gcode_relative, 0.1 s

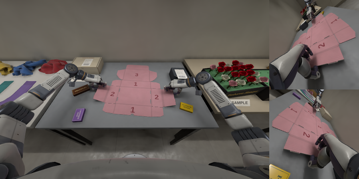R 543 -260 31, 6 16 -99, 34 92 17, 26, tips 16 19 106, 16 76 107, 6 44 74, -10 40 66, -21 39 60. L 588 259 32, 3 -17 -99, -17 97 -17, 27, tips 16 -18 106, 16 -76 107, 6 -44 74, -10 -40 66, -22 -39 59. Base. Head 0 50. Camera 126 0 563, 65 0 -76, 0 -100 0

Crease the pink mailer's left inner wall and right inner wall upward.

T1 G91 G1 X1.4 Y3.9 Z7.0 A0.0 B0.0 C0.0 S23.9
T2 G91 G1 X0.2 Y-3.1 Z6.0 A-0.1 B-0.1 C0.3 S23.5
